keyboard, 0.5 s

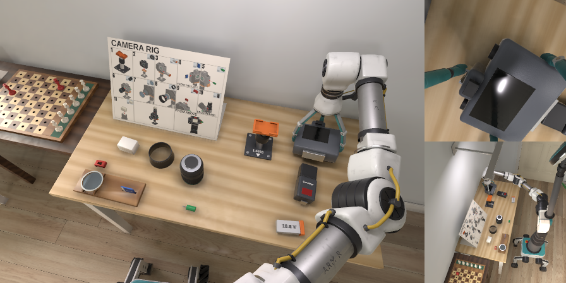R 399 706 472, 19 98 -7, -38 1 -92, 139, tips 0 -56 199, 76 42 201, -75 40 201. Base. Camera 767, 2 85 53, 100 -2 0

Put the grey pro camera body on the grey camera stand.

> a2 r7 s1 x15 middle 1 1 0
